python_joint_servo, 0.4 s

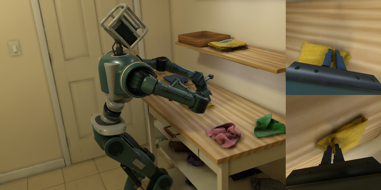R joints 62 30 -85 121 26 -79 97, 451 -22 828, 61 23 -76, 0 96 29, 13. L joints 80 -2 -96 70 49 -89 -110, 564 -23 830, 50 27 -82, -1 -95 -32, 14. Torso joints 327. Base. Camera -388 -1562 1524, 30 89 -33, 93 -35 -9
right.servo_j([1.077, 0.530, -1.479, 2.103, 0.456, -1.376, 1.688])
right.gripper.move(0.013)
left.servo_j([1.402, -0.033, -1.676, 1.226, 0.852, -1.559, -1.916])
left.gripper.move(0.014)
torso.move(0.327)
base.move(0.000, 0.000, 0.000)

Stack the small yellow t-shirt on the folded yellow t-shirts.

right.servo_j([1.118, 0.451, -1.501, 2.067, 0.484, -1.498, 1.652])
right.gripper.move(0.034)
left.servo_j([1.388, 0.063, -1.632, 1.338, 0.844, -1.496, -1.863])
left.gripper.move(0.035)
